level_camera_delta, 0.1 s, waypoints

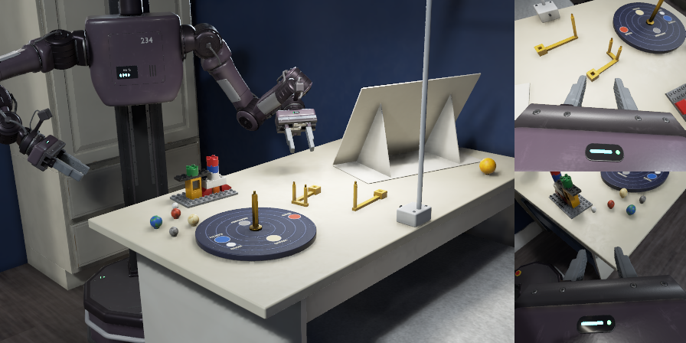R -459 493 1540, 82 58 -2, -3 0 -100, 45. L 109 494 1717, 12 58 -81, -99 0 -15, 44. Base. Camera 604, -1 31 95, 100 3 0

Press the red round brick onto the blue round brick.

done
